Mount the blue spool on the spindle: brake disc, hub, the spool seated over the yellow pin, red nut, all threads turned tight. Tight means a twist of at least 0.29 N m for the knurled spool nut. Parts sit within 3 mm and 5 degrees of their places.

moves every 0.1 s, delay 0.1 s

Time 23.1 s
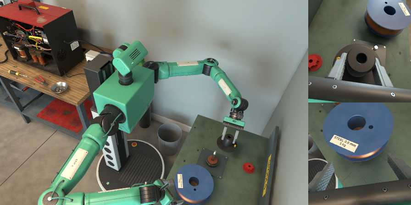C545 R524770371559571539555500416110e399724337 L600756436473569433408500538050e587721562

L479501490e502495490
L470501484
L466502481
L470502484
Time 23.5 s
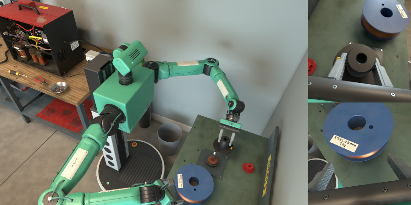C545 R524771371559571539555500416110e399724337 L592757432473569433408500538050e588719560

L478501489
L489503495
L496507500
L499512502
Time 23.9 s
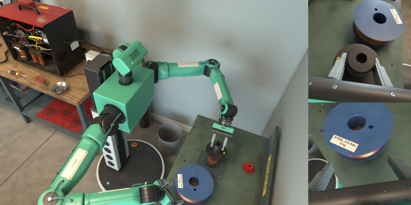C545 R524770371559571539555500416110e399724337 L583758426473569433408500538050e588719555

L500516502
L499520502
L499524502
L499528502
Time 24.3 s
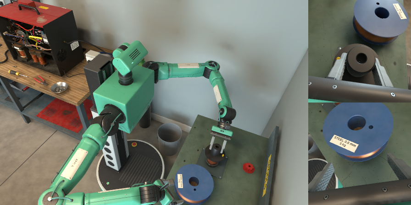C545 R524770371559571539555500416110e399724337 L583766426473569433408500538050e588722555

L499530502e499515497
L499526502e499512497
L499520502e499510497
L499511502e500505497
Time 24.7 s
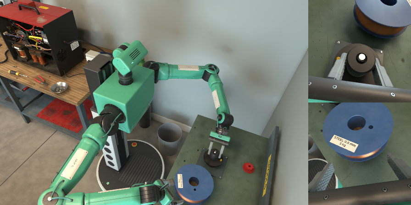C545 R524770371559571539555500416110e399724337 L583778426473569433407500538050e588728555

Le500503499
R500498501
hold
L500499501500500500500
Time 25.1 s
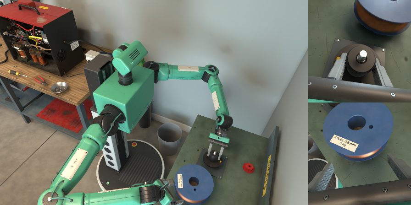C545 R524770371559571539555500416110e399724337 L583781426473569433407501538049e588730555

hold
hold
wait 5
L499499501500500500540
L499499501500500500540
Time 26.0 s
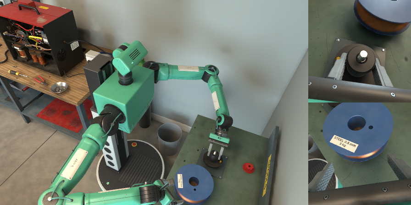C545 R524770371559571539555500416110e399724337 L583781426473569433407501538049e588730554

L499499501500500500540
L500499501500500500537
hold
hold
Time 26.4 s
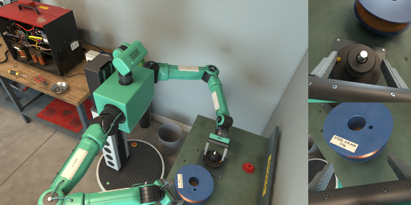C545 R524770371559571539555500416110e399724337 L583781426473569433407501538091e588729554

hold
hold
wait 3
L498495502500503500500
L498488502500507500500
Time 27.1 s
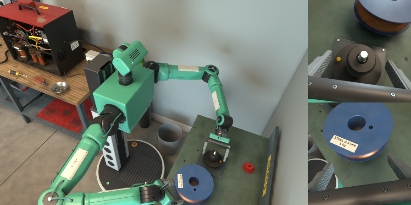C545 R524770371559571539555500416110e399724337 L583781426473570433408501538110e588729554

L497484499500510500500
L496484495500512500500
L494485490500514500500
L493488486500514500500
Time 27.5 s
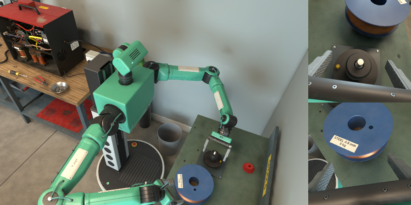C545 R524770371559571539555500416110e399724337 L582774424463570439415500553110e588729551

L491492480501515500500
L490495474501516500500
L489497472500517500500
L489497472500517499500
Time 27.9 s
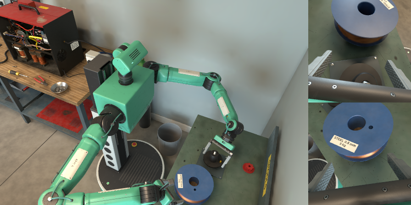C545 R524770371559571539555500416110e399724337 L578772414449570450430500571110e588730536

L490497477500514499500
L493497483500510500500
L496498491500506500500
hold
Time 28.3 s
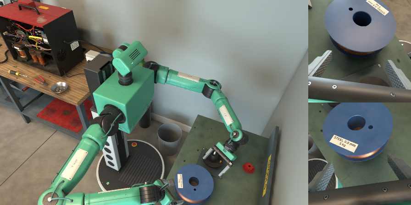C545 R524770371559571539555500416110e399724337 L575771405441570461445499583110e585731518

hold
hold
hold
R507509504 L494508495
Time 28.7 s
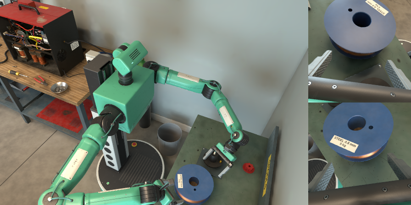C545 R524770371559571539555500416110e399724337 L575771404441571462445500584110e584731516

R515519507 L489517489
R519523510 L485522487
R518521511 L485521489
R514514511 L485513492
